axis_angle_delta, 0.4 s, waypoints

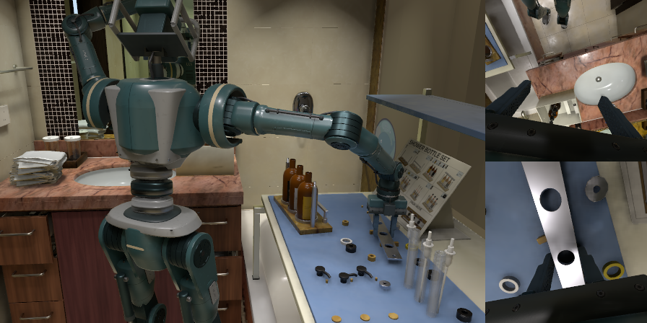R 307 -641 884, 0 0 -100, 32 -95 0, 39. L 347 231 1414, 0 0 -100, 0 100 0, 110. Base. Camera -946 -744 1462, 87 42 -28, 43 -90 0

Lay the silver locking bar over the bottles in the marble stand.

right position: 0.7 3.2 8.7; rotation: -0.02 -0.05 1.00 1.6; gripper: 3.1
left position: 0.0 0.0 0.0
base: 0.0 0.0 0.0
